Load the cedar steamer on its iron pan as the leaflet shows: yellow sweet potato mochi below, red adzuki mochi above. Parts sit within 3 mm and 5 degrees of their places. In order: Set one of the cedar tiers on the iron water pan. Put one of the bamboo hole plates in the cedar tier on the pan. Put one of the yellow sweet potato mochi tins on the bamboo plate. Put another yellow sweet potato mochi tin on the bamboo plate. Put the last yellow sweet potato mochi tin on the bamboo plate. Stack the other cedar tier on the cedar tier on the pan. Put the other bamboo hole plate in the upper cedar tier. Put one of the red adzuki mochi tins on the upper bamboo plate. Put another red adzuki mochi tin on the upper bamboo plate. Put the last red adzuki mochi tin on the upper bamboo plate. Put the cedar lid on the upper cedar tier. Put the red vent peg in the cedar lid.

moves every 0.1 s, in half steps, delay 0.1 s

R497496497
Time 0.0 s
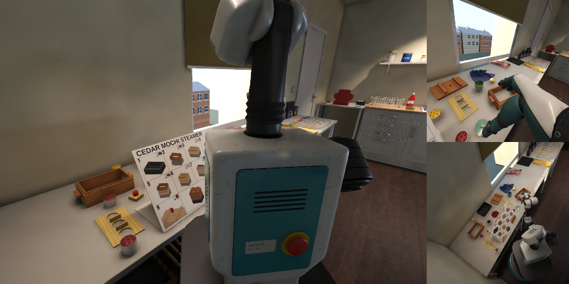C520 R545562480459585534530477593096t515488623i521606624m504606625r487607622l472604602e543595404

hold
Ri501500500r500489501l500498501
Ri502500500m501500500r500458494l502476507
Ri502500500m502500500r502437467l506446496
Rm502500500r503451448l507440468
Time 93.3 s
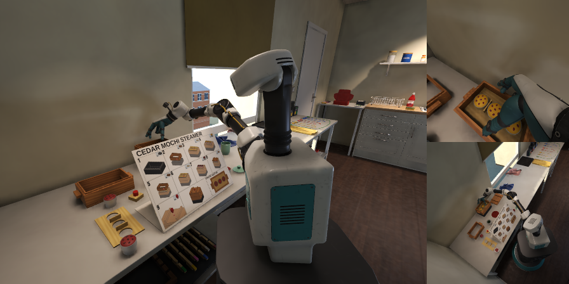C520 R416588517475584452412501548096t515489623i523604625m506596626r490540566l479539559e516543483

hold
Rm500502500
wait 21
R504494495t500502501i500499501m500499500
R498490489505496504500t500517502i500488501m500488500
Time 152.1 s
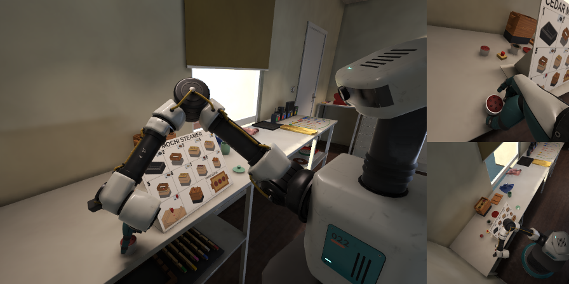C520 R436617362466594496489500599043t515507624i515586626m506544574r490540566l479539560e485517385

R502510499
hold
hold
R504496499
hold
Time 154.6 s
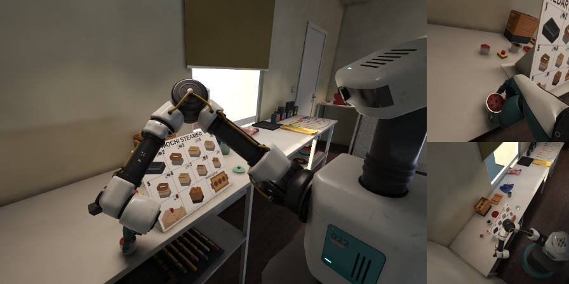C520 R436618362466594496488500599026t515518624i516574625m506544568r490540560l479540554e484518385

R443422521500474500500
R429420527500468500500m500500497l500501499
R423420529501464502500m500501498r499501499
R421420529501464502500
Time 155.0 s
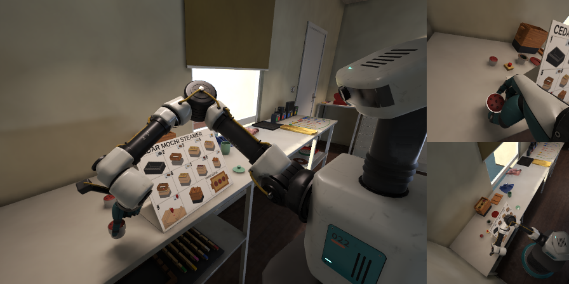C520 R427605365468594491474501597026t515518624i516574625m506544564r491541558l479540552e490520399

R420422527501464502500
R420420527501464502500r500501499l500501499
R420420527501464502500
R420418527501462502500
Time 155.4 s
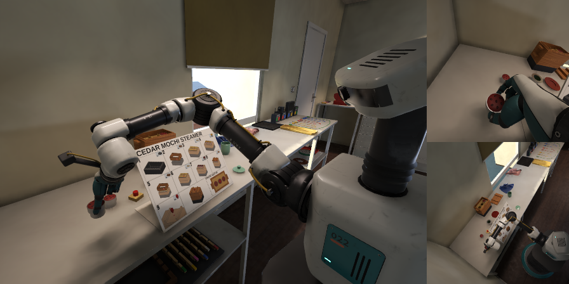C520 R411591371470594483453501588027t515518624i516574625m506545563r490542557l478541552e494525409

R418420528501462502500
R421420529501462502500
R424424526500466500500
R430428525500468500500
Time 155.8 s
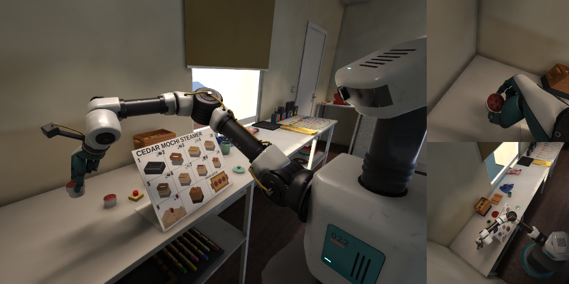C520 R396576376475594477433501574027t515518624i516574625m506545563r490542556l478542551e494524408

R447444518501476502500
R473466509
hold
R504494499
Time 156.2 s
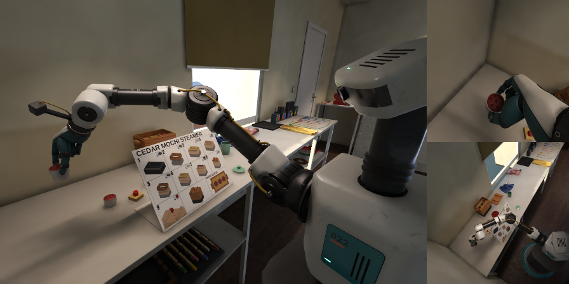C520 R385566380480594473422501562027t515518624i516574625m506545563r490542556l478542551e491523403

R504496499501500502500
R504498499
hold
hold
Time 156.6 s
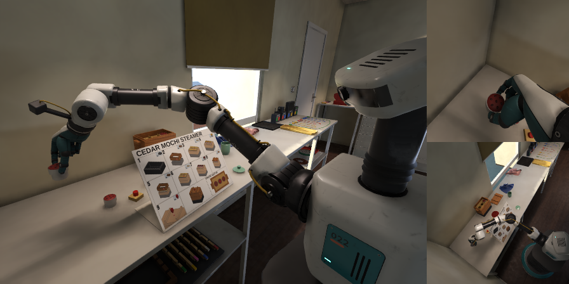C520 R385566379479594473422500562027t515518624i516574625m506545563r490542556l478542551e491523403

B503498494
Rt502513498r500501499 B509495482
B516491468
B523487456
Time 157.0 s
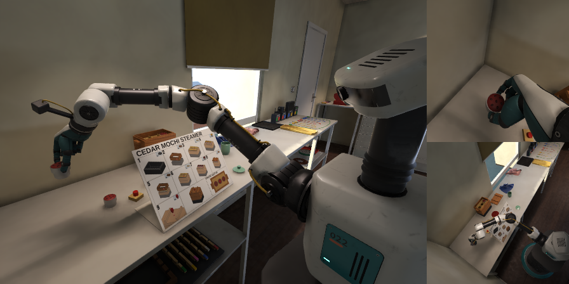C520 R385566383478594474423500564027t515518624i516574625m506545563r490543556l478542551e491523404

B528484446
B532481436
B536478428
B538476423
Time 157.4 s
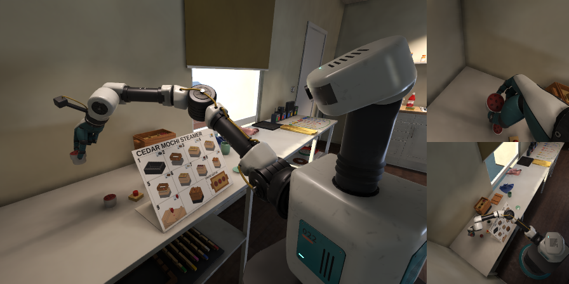C520 R382567411475594477433500575027t516518624i516574625m506545563r490543556l478542551e491523416

B540475419
B540475418
B539476422
B537477425
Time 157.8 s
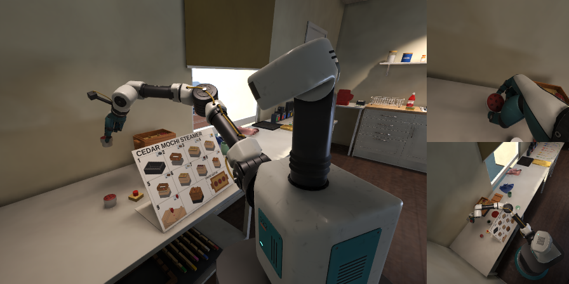C520 R387567453470594483452500588027t516518624i516574625m506545563r490543556l478542551e494523433

B534479431
B530482439
B525486450
B519489462
